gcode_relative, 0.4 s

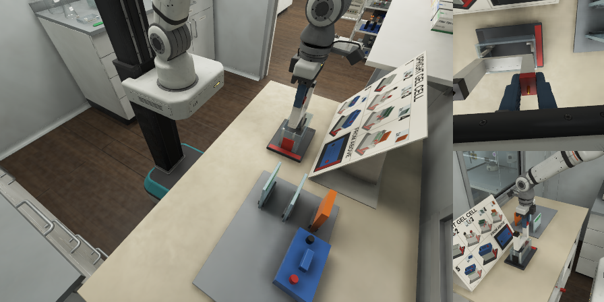R 546 -44 197, 2 -1 -100, -2 -100 1, 20. Base. Camera 619 -564 550, -33 56 -76, 86 51 0

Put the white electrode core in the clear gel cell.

G91 G1 X-1.9 Y-2.1 Z-4.2 A0.0 B0.0 C0.0 S8.9
